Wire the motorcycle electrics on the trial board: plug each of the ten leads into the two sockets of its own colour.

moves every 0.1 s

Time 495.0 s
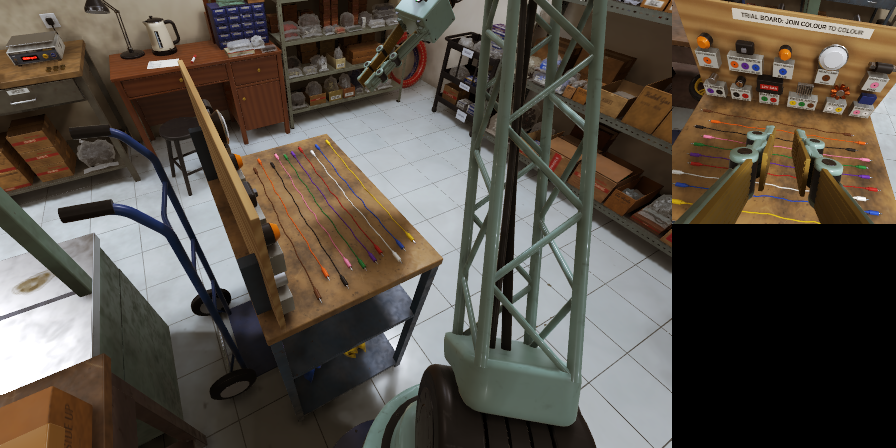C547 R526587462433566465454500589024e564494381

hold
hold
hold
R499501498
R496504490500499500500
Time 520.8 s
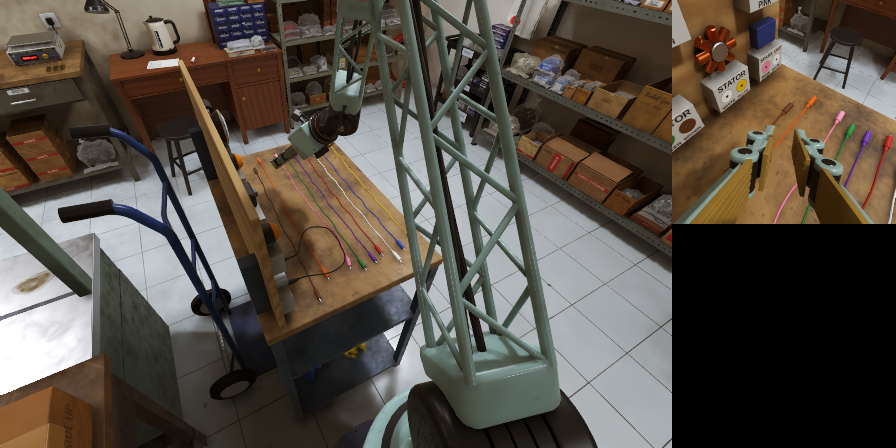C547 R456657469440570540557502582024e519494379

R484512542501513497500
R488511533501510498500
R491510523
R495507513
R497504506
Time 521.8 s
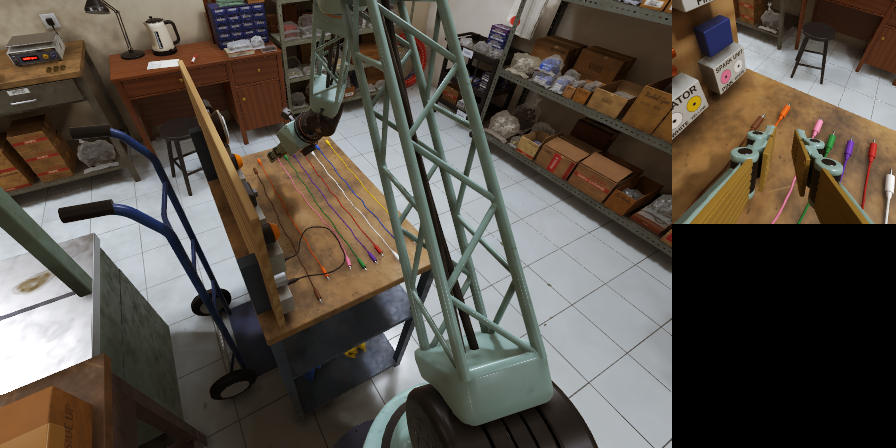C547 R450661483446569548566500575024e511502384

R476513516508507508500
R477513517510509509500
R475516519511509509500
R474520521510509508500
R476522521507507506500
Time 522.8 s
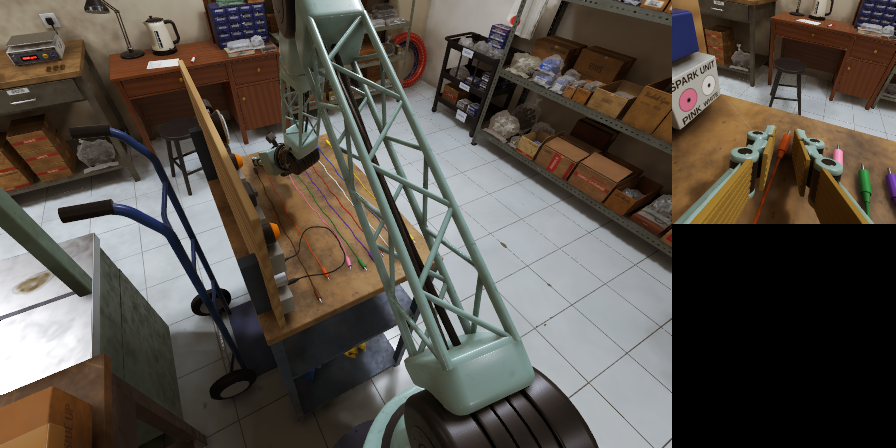C547 R431677498445550567577500563024e494527396

hold
R500502500500500500490
R500502500500500500490
R500502500500500500490
R500502501500500500485
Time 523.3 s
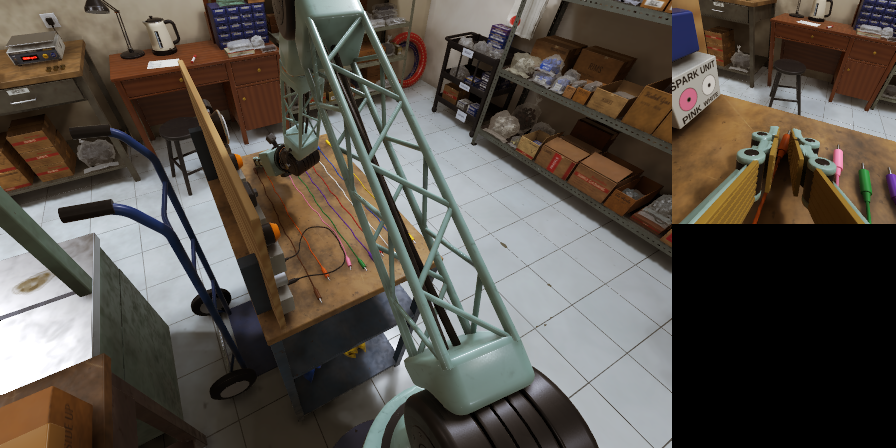C547 R431678498445549567578500563013e494528396

hold
hold
hold
hold
R502489499
R504474499
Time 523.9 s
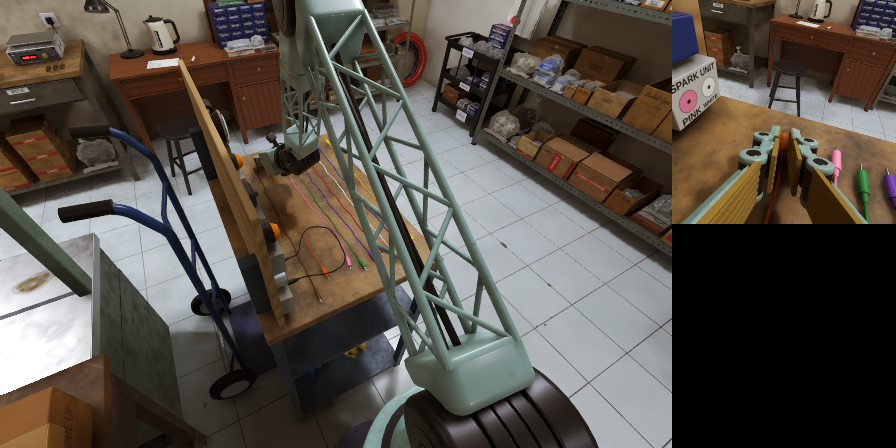C547 R431675498445549568578500563010e494527395

R504456502
R502449508
R500445512
R500444514
R499443516
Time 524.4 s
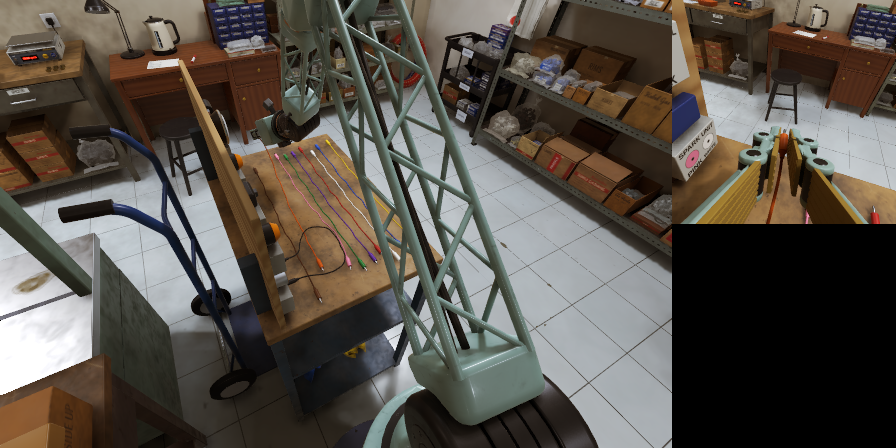C547 R432648503445550567578500563010e499509386

R499444517
R499444516
R500444515
R502443514
R503444513501499500500
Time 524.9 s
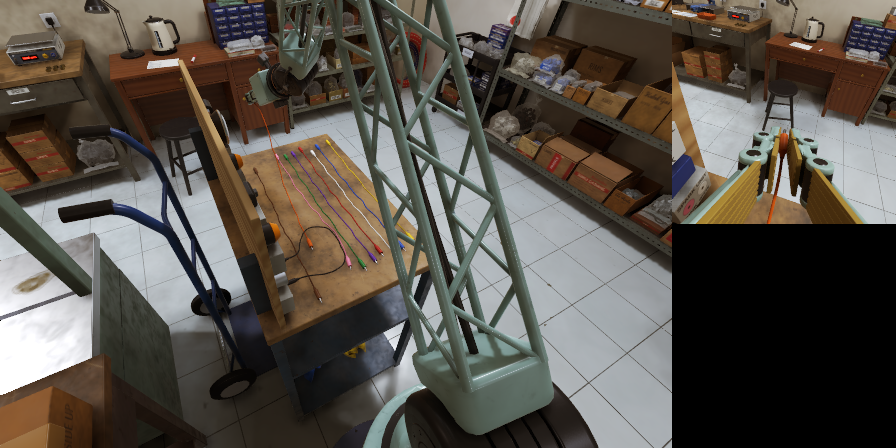C547 R432619511445550567577500563010e504494376

R505446511501496500500
R507449508500494501500
R511450504500492501500
R515450499501490501500
R522455490500489501500
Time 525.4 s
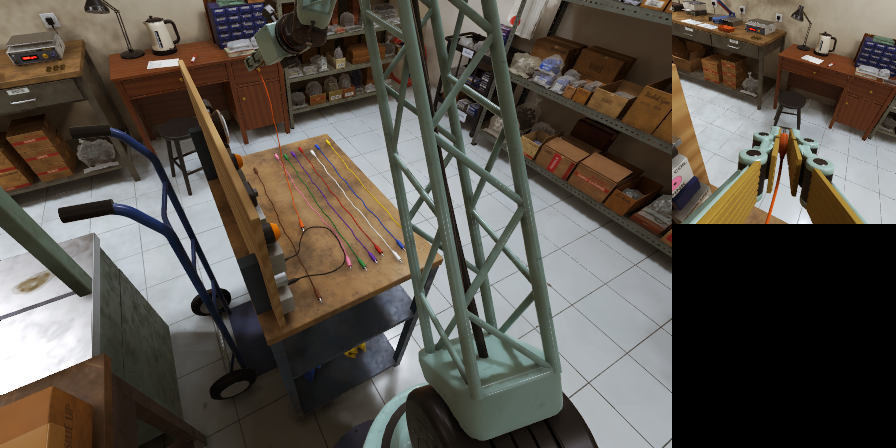C547 R438593513438550560569499572010e514484369

R530462479500488501500
R535473468500487501500
R538485461500487501500
R537496457499486500500
R536502455499485500500
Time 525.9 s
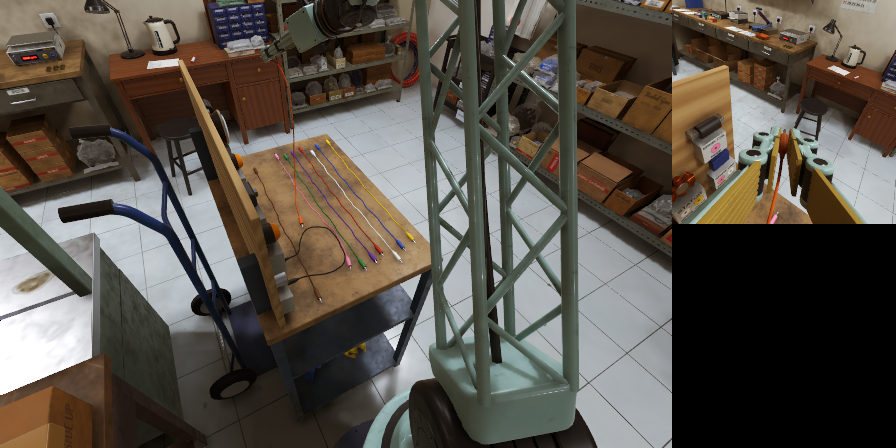C547 R456582495427549548554498584010e529473360

R535508454498484500500
R534512454498484500500
R533514453498484500500
R531516453498483500500
R530518453498483500500
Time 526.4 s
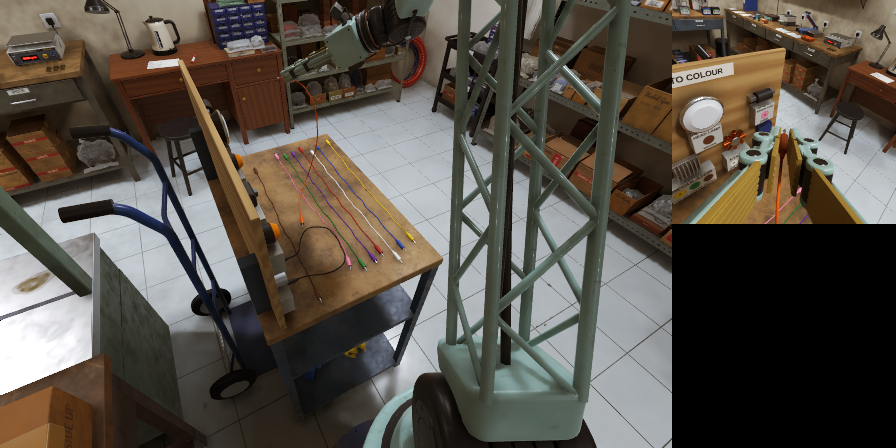C547 R473589471418549528532498595010e542470357

R529520453498483500500
R527521452499483500500
R526522452499483500500
R524523451498483500500
R522523451498483500500
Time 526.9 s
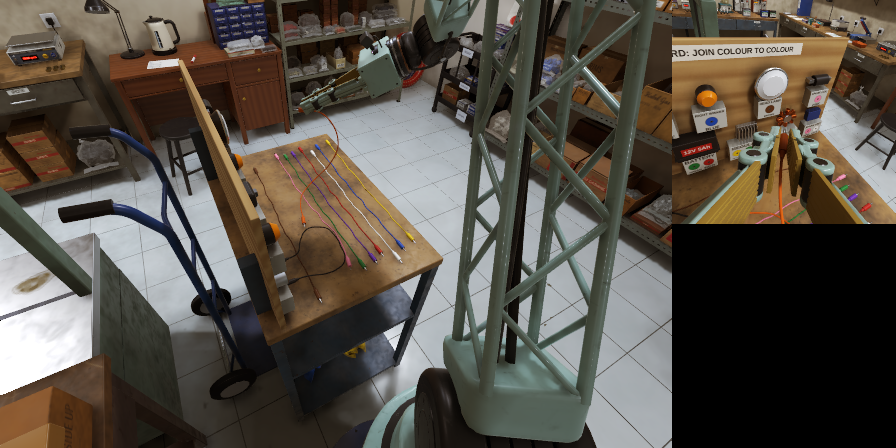C547 R487599446413549506507499600010e552472359

R520523450499483499500
R518523449499484499500
R514524447499484499500
R510524447498484499500
R504524447498484499500
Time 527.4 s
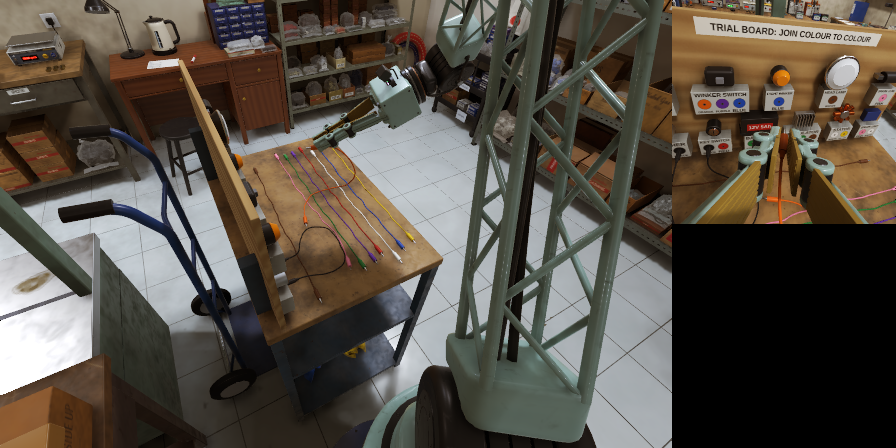C547 R495610423414550487485498599010e558475361

R500523446498485500500
R493522446499486500500
R487521447499487500500
R479520449499487499500
R473518452499488499500
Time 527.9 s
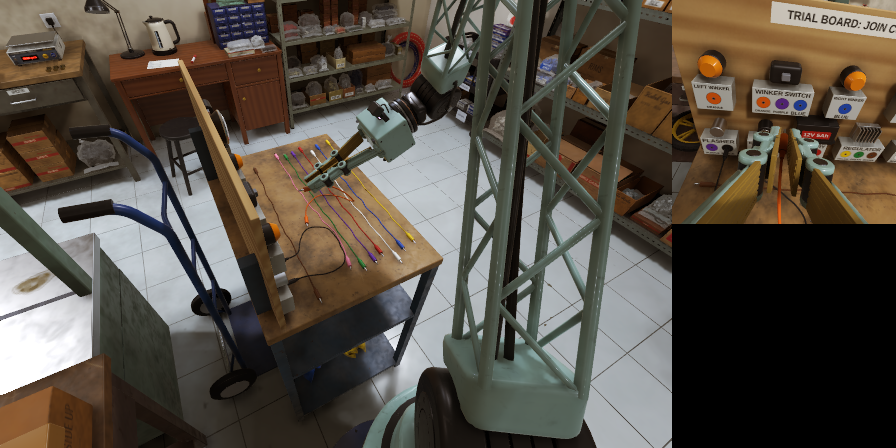C547 R491621396419550469464500593010e554476364

R470515459500490499500
R470513467500493500500
R474509477
R479507484
R488504491
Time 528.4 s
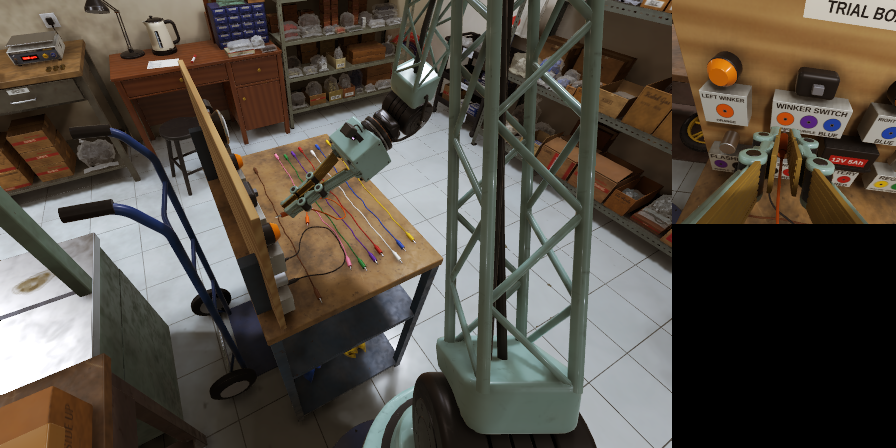C547 R477627380423550461454500589010e543477365

R494502496
R498500500500500500500
R500500501
hold
hold
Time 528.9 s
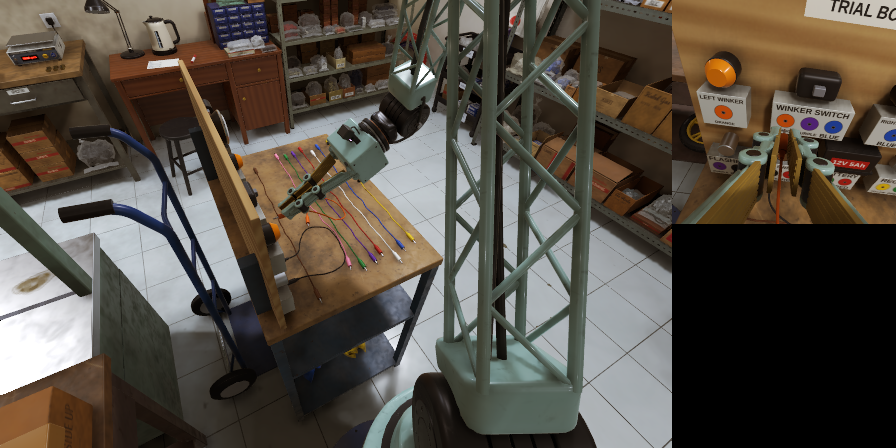C547 R476628379423550461455500589010e542477365

hold
hold
hold
hold
hold
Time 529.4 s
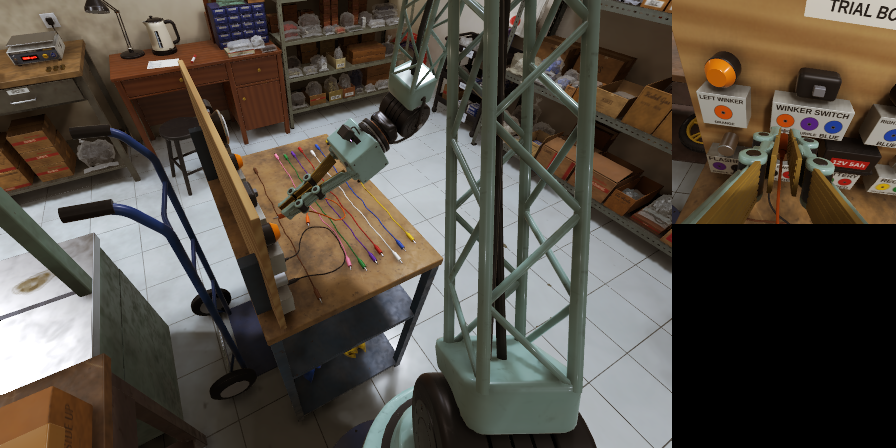C547 R476628379423550461455500589010e542477365

hold
hold
R497500498
R493500496
R491500496
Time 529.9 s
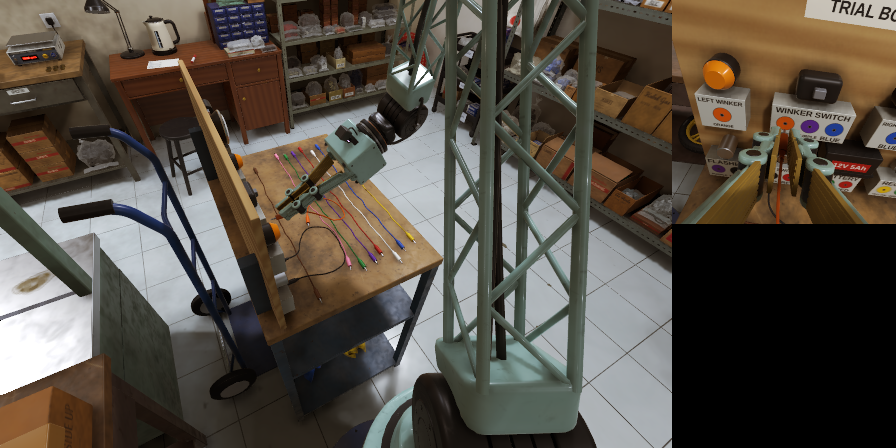C547 R475628378423550461455500589010e542477365

R492499496
R493499497
R494500497
R495500497
R496500497
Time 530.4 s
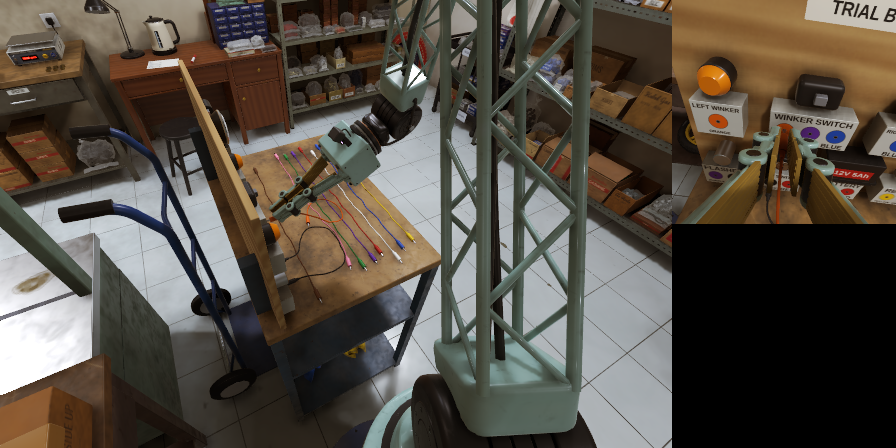C547 R471628377423550461455500589010e539476364

R496500498
R496500498
hold
R498500499500500501500
hold
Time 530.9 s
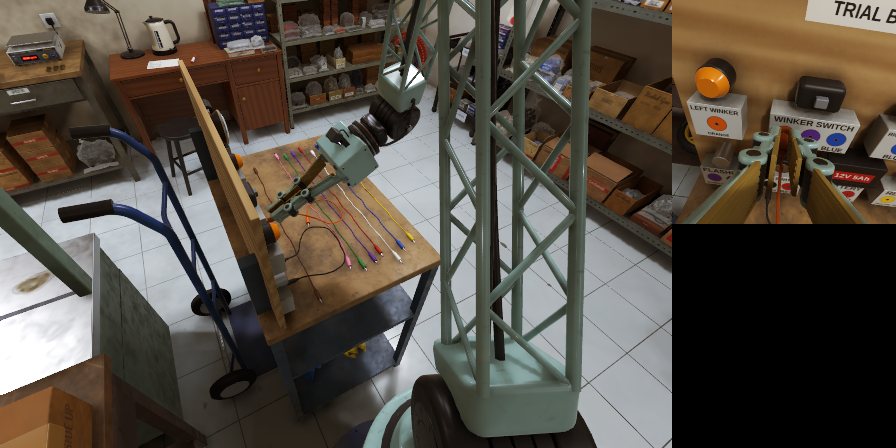C547 R471628376423550461455500589010e538476364

hold
R496500498
R493500496
R491500495499500501500
R490501495
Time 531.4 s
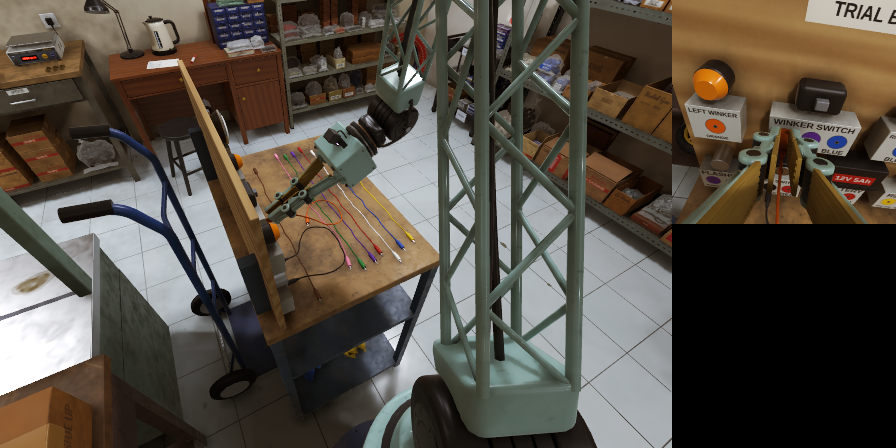C547 R469628376423550461455500589010e537476364

hold
R493500497
hold
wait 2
R496500498
R498499499500500501500
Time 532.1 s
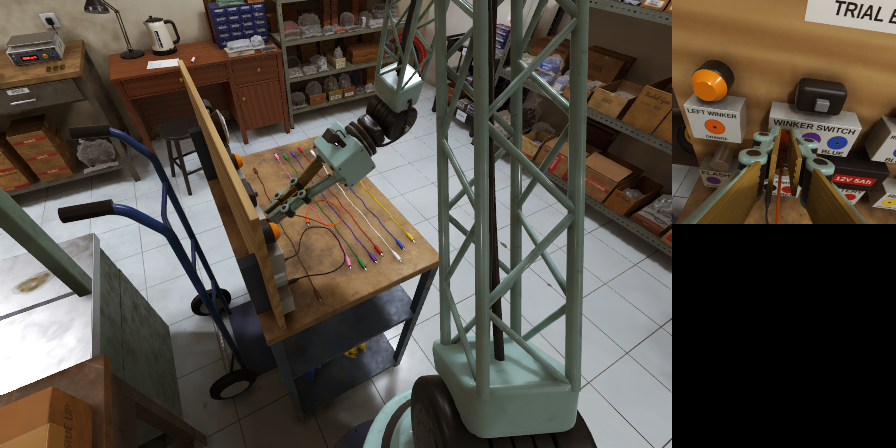C547 R469628376423550461455500589010e537476364

R500499500
R501499500
hold
hold
R501499500500500500513
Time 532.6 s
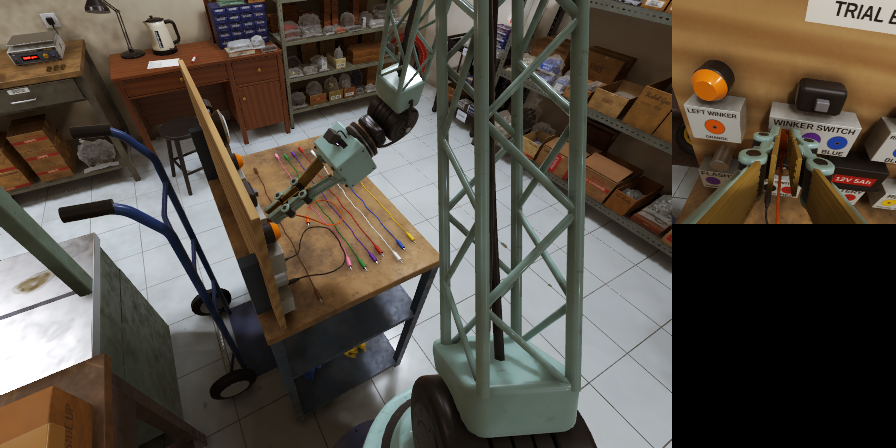C547 R469628376423550461455500589010e537476364

hold
hold
R500500501
R504497503
R514491507
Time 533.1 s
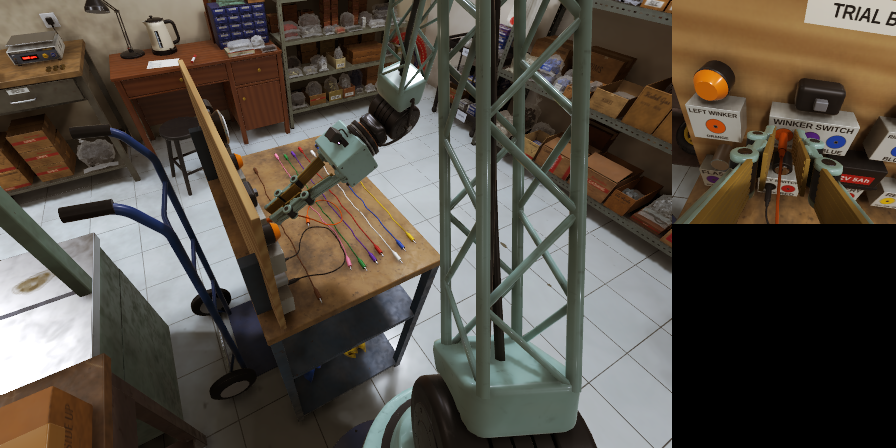C547 R470627376423550461455500589024e538476363

R525485513
R534481519
R537483526500499500500
R538488532500498499500
R533500537501496497500
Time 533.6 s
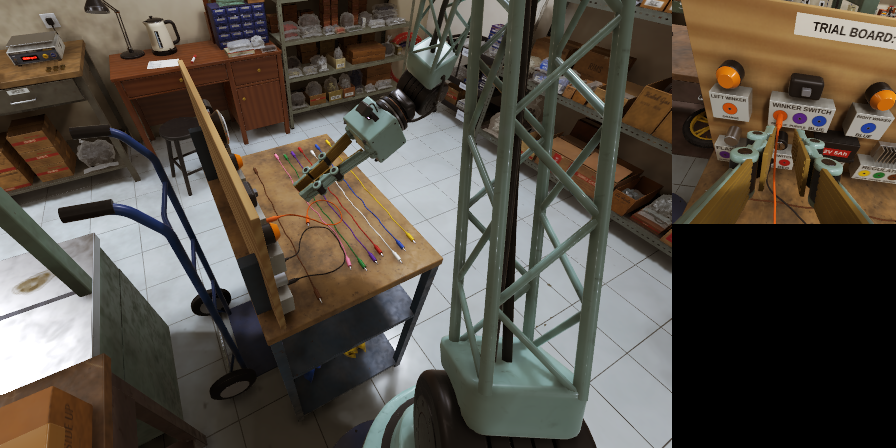C547 R488619389424552461454500589024e548474361

R526513541502495495500
R518525543504493493500
R511531543505492492500
R506535542506493491500
R504537541507493491500
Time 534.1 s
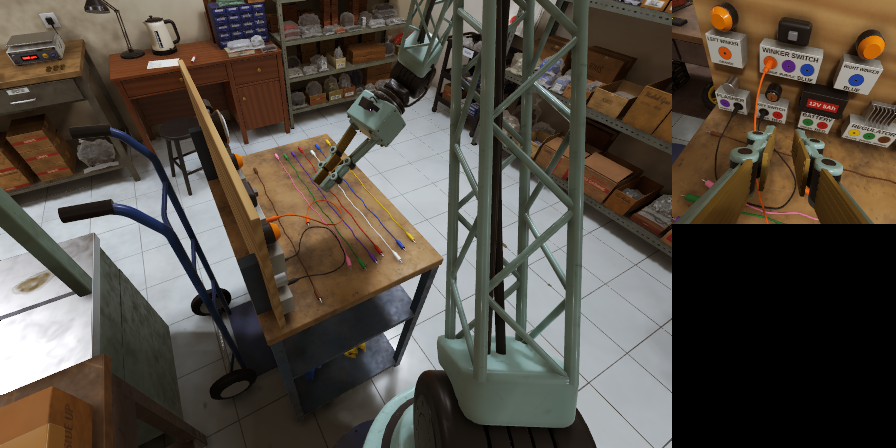C547 R496632411437563455443501582024e548485374

R504538540507494492500
R502539539506496493500
R502540538504498495500
R502539537
R501537533
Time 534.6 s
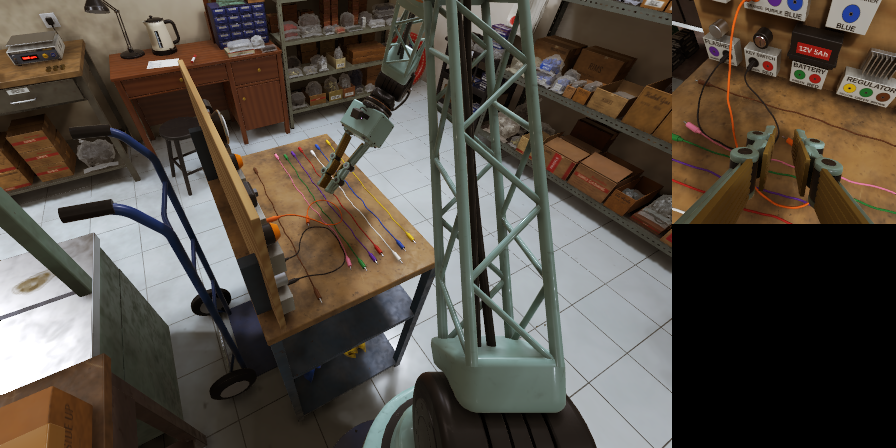C547 R498650428445570454437502577024e544502389

R501531527
R500525521503501500500
R500518516
R499511509
R499506504
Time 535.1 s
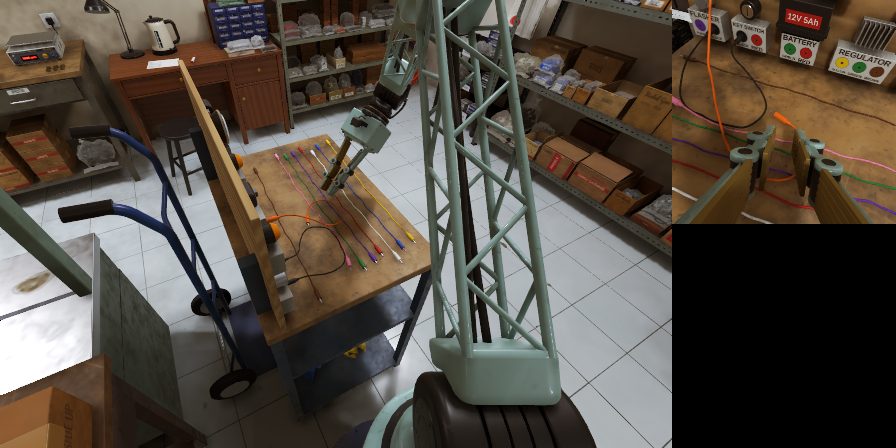C547 R498661439445570455437500578024e544514397

hold
hold
hold
R497501499499496501500
R494502498498491502500
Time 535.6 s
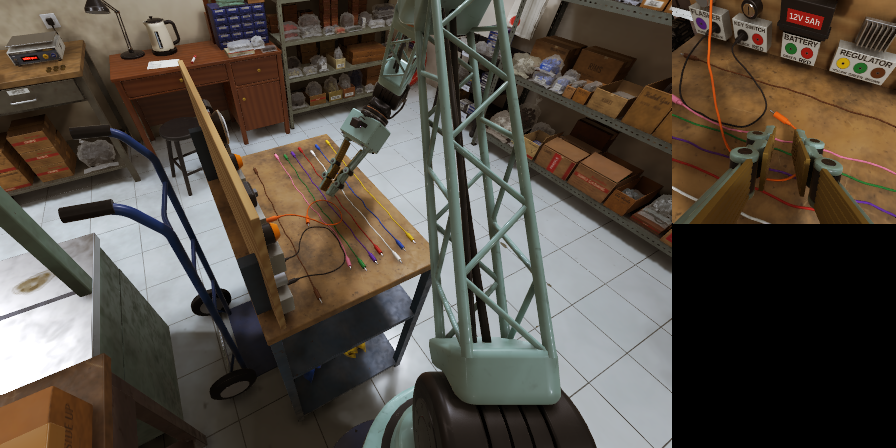C547 R497661439446570453435500576024e544515398

R491505497497487502500
R491505496497485502500
R491505496497483503500
R491504496496483503500
R491504496496483502500
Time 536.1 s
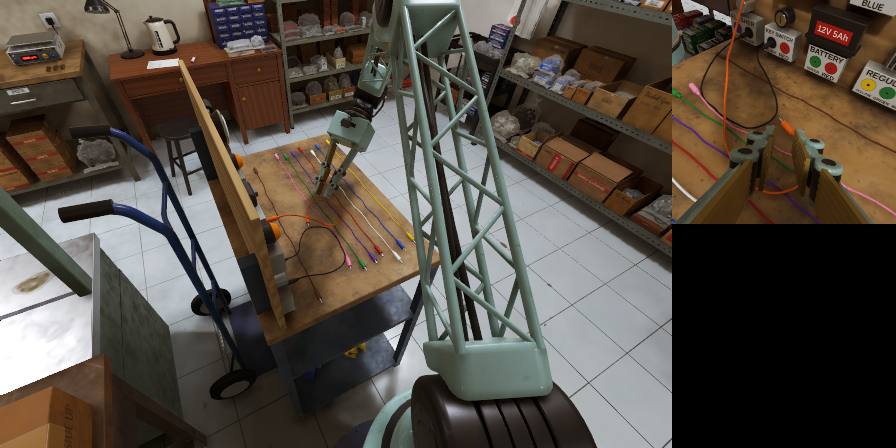C547 R493663437458565436416500555024e535526404

R492505496496484502500
R491505496496484502500
R492506496495484502500
R491505496495483502500
R492505496495483501500
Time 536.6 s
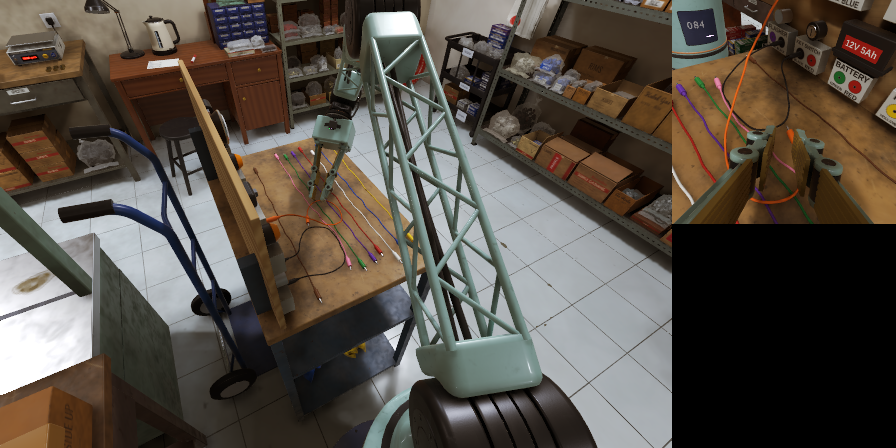C547 R489666435477559423404500528024e523540409

R492505495495483501500
R491506495495484501500
R491507495495484501500
R491507494496483500500
R491507493496483500500
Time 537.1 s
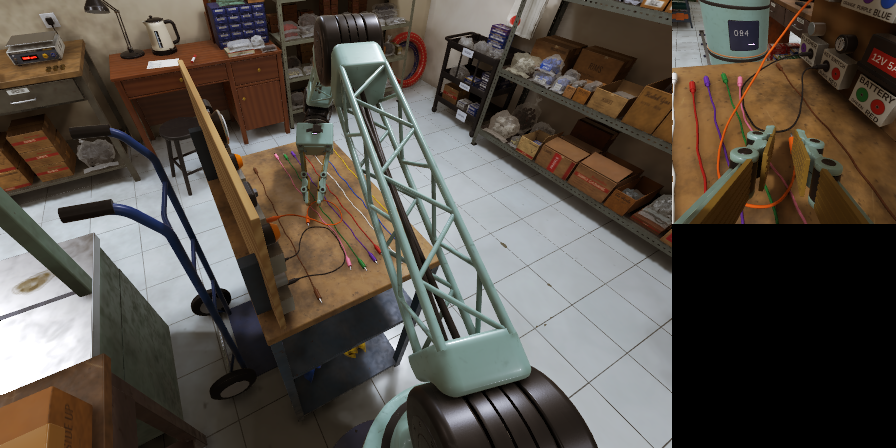C547 R484669432501553415400500499024e508553411

R490508492496484499500
R489515489497489499500
R488520486498495499500
R492519487
R496515493
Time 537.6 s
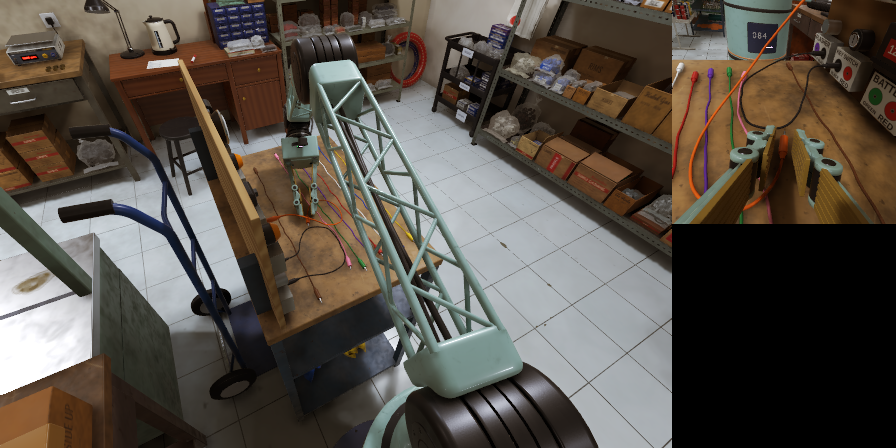C547 R480676427513549414401501486024e497562410

R499507498
R500503500
hold
R500501500501500500476
hold
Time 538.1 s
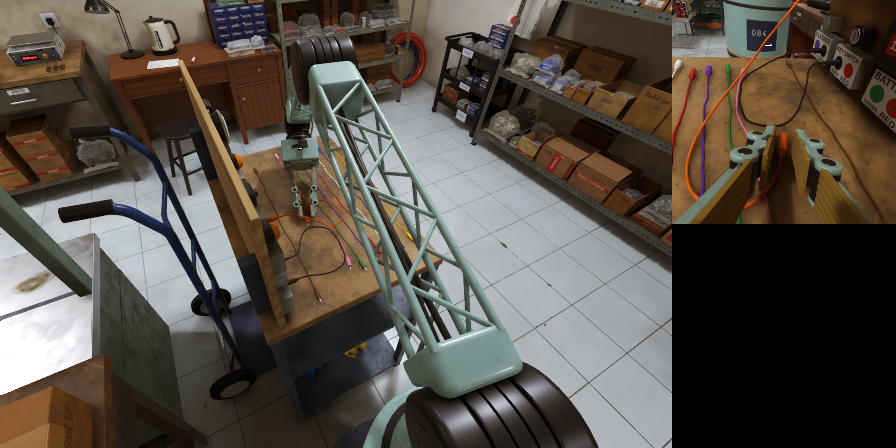C547 R479677427512550414401500486021e497563410

hold
hold
R501501500
hold
R501501500500500500500
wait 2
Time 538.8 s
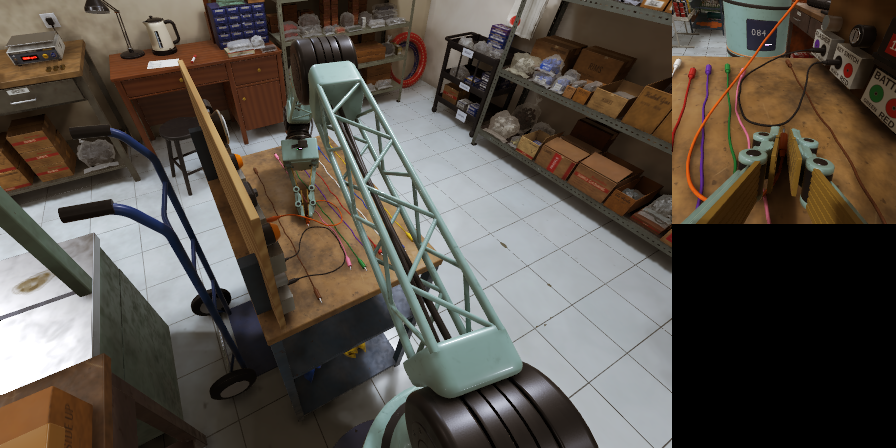C547 R479678427512550414401500486010e497563410

R510494505500501500500
R521485509500503500500
R533475513500507500500
R539470512500512500500
R541466503500515500500
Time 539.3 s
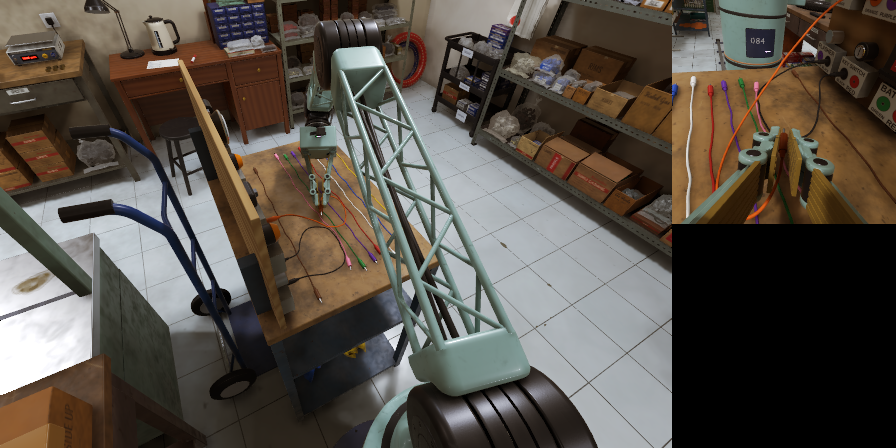C547 R493667431502550414400500498010e508556412

R539464491500516501500
R530464476500517500500
R521465465500518500500
R513466458499518499500
R510466456500518499500
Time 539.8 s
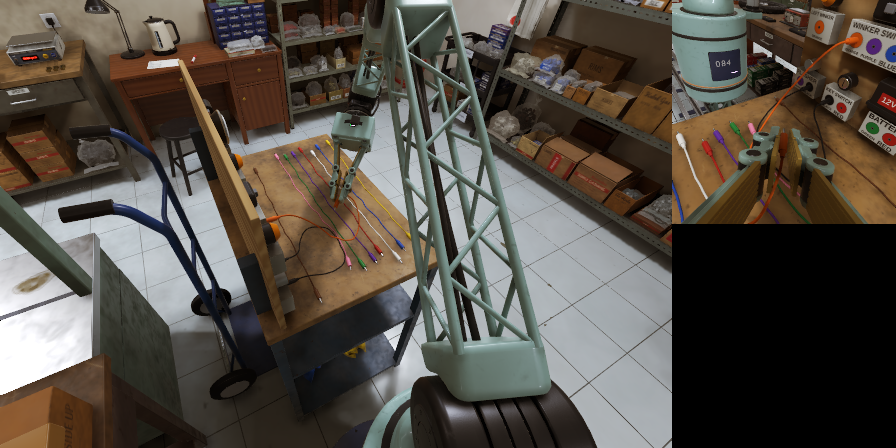C547 R505650416474550418405500530010e532527404

R506467456499519500500
R504468456500519500500
R503469455499519500500
R501469454499519500500
R499469453499519500500
